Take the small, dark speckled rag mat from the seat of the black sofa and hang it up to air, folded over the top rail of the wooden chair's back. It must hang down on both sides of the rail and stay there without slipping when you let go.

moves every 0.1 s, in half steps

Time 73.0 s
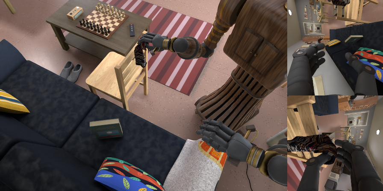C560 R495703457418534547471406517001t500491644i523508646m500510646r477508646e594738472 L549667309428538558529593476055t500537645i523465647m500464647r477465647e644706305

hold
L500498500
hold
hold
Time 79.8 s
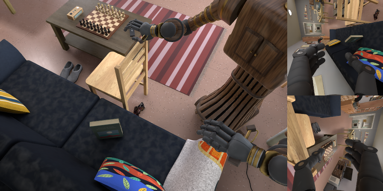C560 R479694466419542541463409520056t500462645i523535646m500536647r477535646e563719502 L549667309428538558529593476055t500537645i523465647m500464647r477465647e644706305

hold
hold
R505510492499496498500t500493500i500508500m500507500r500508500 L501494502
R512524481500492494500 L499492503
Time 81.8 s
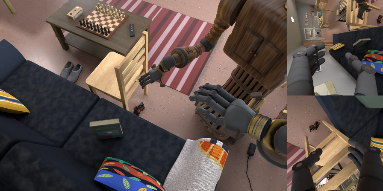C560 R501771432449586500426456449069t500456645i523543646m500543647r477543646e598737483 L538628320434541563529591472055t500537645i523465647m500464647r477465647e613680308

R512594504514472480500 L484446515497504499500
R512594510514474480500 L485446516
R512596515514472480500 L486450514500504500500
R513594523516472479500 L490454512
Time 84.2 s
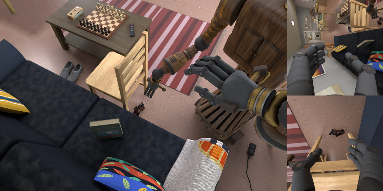C560 R508820449484598508450499414069t500456645i523543646m500543647r477543646e589735484 L533609326438543566529590469055t500537645i523465647m500464647r477465647e602659312

R501514502e501514502 L500516500e500516500
R501522502e501528504 L499524503e498526501
R501530502e501534504 L498530501e498532501
R500536500e500536500 L501534502e500536500
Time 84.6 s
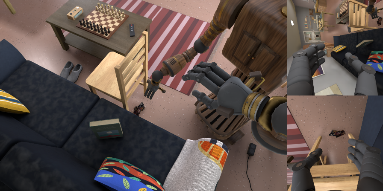C560 R508826449484598508450499414069t500456645i523543646m500543647r477543646e589740484 L532615325438543566529590469055t500537645i523465647m500464647r477465647e602664312

R502542499e499540498 L504540500e502544499
R500550500e499542496 L502550499e502552499
R498548501e497542499 L496550501e501548502
R501544502e500542500 L496544501e499544503
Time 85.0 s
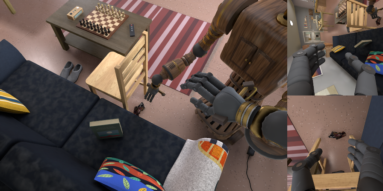C560 R508836449484598508450499414069t500456645i523543646m500543647r477543646e589749483 L532625326438543566529590469055t500537645i523465647m500464647r477465647e602674312

R501540502e501540502 L501538502e500540500
R501538502e500540500 L503538501e500540500
R500538500e500540500 L502540499e502542499
R500538500e500540500 L502538499e500540500
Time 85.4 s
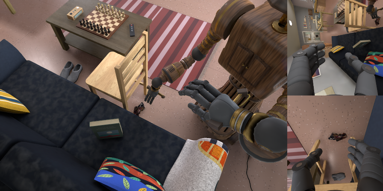C560 R508845450484598508450499414069t500456645i523543646m500543647r477543646e589758483 L532634326438543566529590469055t500537645i523465647m500464647r477465647e602683312

R501540497500498500500e499540498 L502538499e502540499
R501538497e499540498 L502538499e502540499
R500536500e500540500 L500538500e500540500
R500536500e499540503 L500536500e500538500
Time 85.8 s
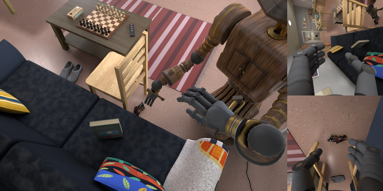C560 R508854449484598508450499413069t500456645i523543646m500543647r477543646e589767483 L532643325438543566529590469055t500537645i523465647m500464647r477465647e602692312

R501540502e501540502 L501538504e500542500
R500540500e500540500 L503538503e500542500
R500538500e500540500 L499538498e500540500
R499540496e499540498 L500540496e501540497
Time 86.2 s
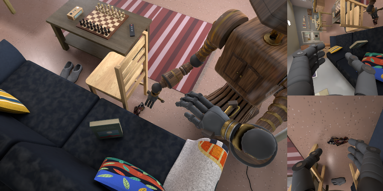C560 R508863450484598508450499413069t500456645i523543646m500543647r477543646e589776483 L532652326438543566529590469055t500537645i523465647m500464647r477465647e602701312

R499540498e499540498 L502540499e501540497
R499536498e500540500 L502538499e500540500
R500538500e500540500 L500538500e500540500
R501542502e500540500 L500540500e500542500
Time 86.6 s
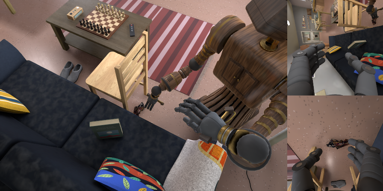C560 R508872449484598508450499413069t500456645i523543646m500543647r477543646e589785483 L532661325438543566529590469055t500537645i523465647m500464647r477465647e602710312

R501542502e500540500 L501540502e500542500
R500538500e501540502 L501540502e500542500
R501536502e501540502 L499538503e498540501
R501536502e501540502 L501536502e498538501
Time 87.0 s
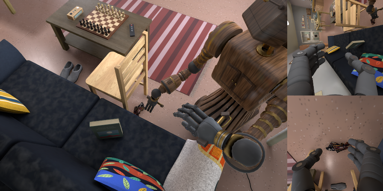C560 R508881449484598508451499413069t500456645i523543646m500543647r477543646e589794483 L533670325438543566529590469055t500537645i523465647m500464647r477465647e602719312

R500540500e500540500 L503538501e500540500
R501540502e500540500 L498540501e500540500
R501538502e501540502 L498538501e498540501
R501538502e501540502 L501538502e500540500
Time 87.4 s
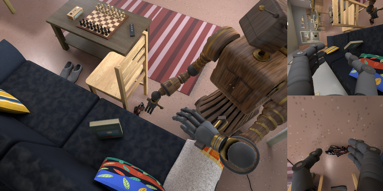C560 R508890449484598508450499413069t500456645i523543646m500543647r477543646e589803483 L532679326438543566529590469055t500537645i523465647m500464647r477465647e602728312

R500538500e500540500 L501538502e500540500
R500532500e501540502 L500532500e500534500
R500524500e501536504 L500522500e499526498
R500516500e501524504 L502514499
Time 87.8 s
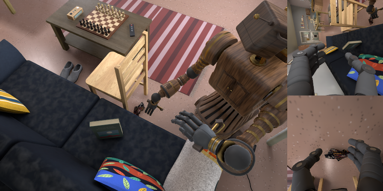C560 R508896450484598508450499413069t500456645i523543646m500543647r477543646e589811484 L532685326438543566529590469055t500537645i523465647m500464647r477465647e602735312

R499508498 L502508499
hold
hold
hold
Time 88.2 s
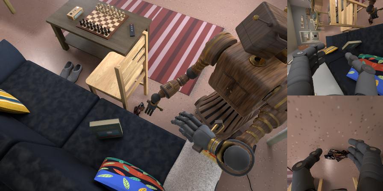C560 R508897450484598508450499413069t500456645i523543646m500543647r477543646e589812484 L532686326438543566529590469055t500537645i523465647m500464647r477465647e602736312

L503498503
Rt500501500i500499500m500499500r500499500 L503498501
R495502504t500505500i500495500m500495500r500495500 L501502497
R489504517498500501500
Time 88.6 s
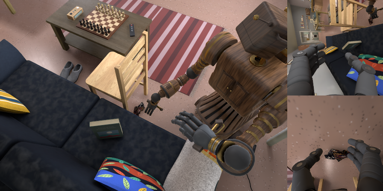C560 R508897451484598508450499413066t500457645i523541646m500541647r477541646e589812484 L532686326438543566529590469055t500537645i523465647m500464647r477465647e602736312

R477508536494500502500t500505500i500495500m500495500r500495500
R466514556493498505500t500505500i500495500m500495500r500495500 L500498500
R457518572491498505500t500505500i500496500m500496500r500496500
R451520581489498506500t500508500i500496500m500496500r500496500
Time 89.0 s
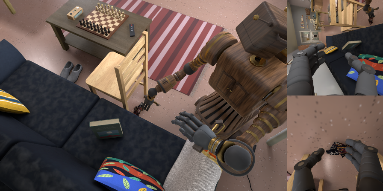C560 R499901463481598502451492413055t500462645i523536647m500535647r477536647e584809492 L532686325438543566529590469055t500537645i523465647m500464647r477465647e602736312

R452526576489498506500t500503500i500498500m500498500r500498500
R458536565491500505500t500508499i500495500m500495500r500495500 L499500503
R469540542495500504500t500499500i500499500m500499500r500499500
R480540516
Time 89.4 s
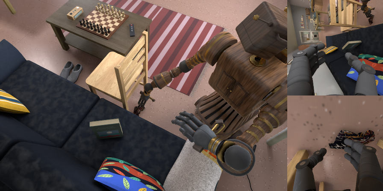C560 R491908475478597496452486413047t500467644i523532647m500532647r477532647e575805494 L533686326438543565529590469055t500537645i523465647m500464647r477465647e602736312

R489536500i500502500m500502500r500502500 L502500499
R496530500500500500500 L498500501
R496524501i500501500r500501500
R497522499
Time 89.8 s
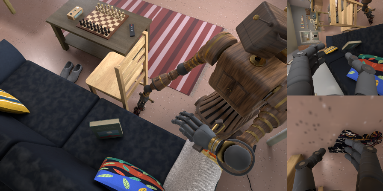C560 R490915475478597496452486413051t500465645i523534647m500534647r477534647e570805488 L532686326438543566529590469055t500537645i523465647m500464647r477465647e602736312

R499516498
hold
R500502500
L500500500
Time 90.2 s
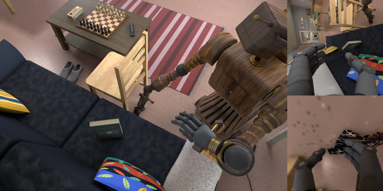C560 R489916475478598497452486413051t500465645i523534647m500534647r477534647e568805485 L532686326438543566529590469055t500537645i523465647m500464647r477465647e602736312

hold
R500502500
Rt500498501 L499500498
R499502498t500504501i500495500m500495500r500495500 L500500500
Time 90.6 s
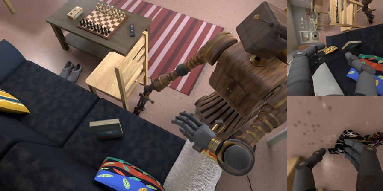C560 R489916475478598497452486413051t500465645i523534647m500534647r477534647e568805485 L532686326438543566529590469055t500537645i523465647m500464647r477465647e602736312

R499502498
Rt500505500i500495500m500495500r500495500 L500500500
Rt500505500i500495500m500495500r500495500
Rt500506500i500495500m500494500r500495500
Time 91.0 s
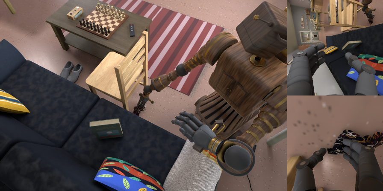C560 R489916475478598497452487413045t500467645i523528647m500529647r477528647e568805485 L533686325438543566529590469055t500537645i523465647m500464647r477465647e602736312

Ri500495500r500495500
Rt500506500i500495500m500494500r500495500
Rt500506500i500495500m500494500r500495500
Rt500506500i500495500m500494500r500495500
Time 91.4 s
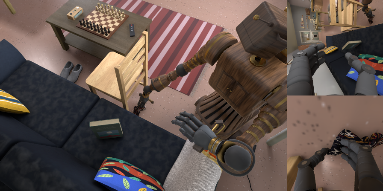C560 R489916475478598497453487413035t500471645i523522647m500524647r477523647e568805485 L533686325438543566529590469055t500537645i523465647m500464647r477465647e602736312

Rt500506500i500495500m500494500r500495500
Rt500506500i500495500m500494500r500495500
Rt500506500i500495500m500494500r500495500
Rt500506499i500495500m500493499r500495500
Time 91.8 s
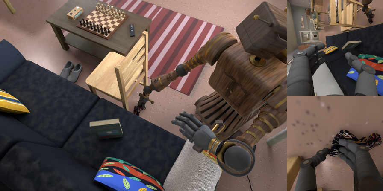C560 R489916474478598497453486413025t500476645i523517647m500518647r477518647e568805485 L533686325438543566529590469055t500537645i523465647m500464647r477465647e602736312

Rt500506499i500495500m500493499r500495500 L501498504
R503502501t500506500i500495500m500493500r500495500
R501500504t500505500i500495500m500494500r500494500
Rt500505500i500494500m500494500r500494500
